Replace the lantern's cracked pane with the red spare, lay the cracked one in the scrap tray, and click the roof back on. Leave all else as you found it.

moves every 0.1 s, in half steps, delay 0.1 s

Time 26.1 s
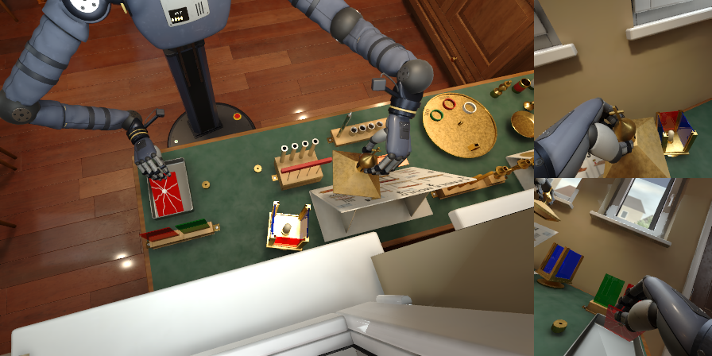C569 R425741344551563442518426435000t516538625i522554625m504553626r488551622l473550609e343674364 L569674328460590481477510597021t515472624i520434625m504439625r488441622l473439609e563664430

R500506498514500503500t500498499i500505500m500504500r500505500l500504500
R500510500516500503500t500493499i500508500m500508500r500511500l500513500
R500514500517500506500t500483499i500515500m500515500r500516500l500521500e499488494
R500514498515500505500t500474498i499520500m500520500r500517500l499521501
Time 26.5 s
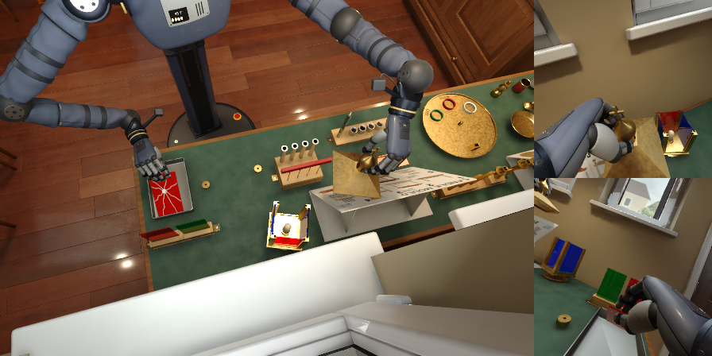C569 R425743344549571449519434427011t515533624i522560625m504559625r488559622l472558609e342672364 L569674327460590481477510597021t515472624i520434625m504439625r488441622l473439609e563664430

R500516500514500503500t500475498m500517500l500518500
R500518502514500503500t500482497r500511500l500511500
R497520504512500502500t499490498
R497520505512500502500t499497499
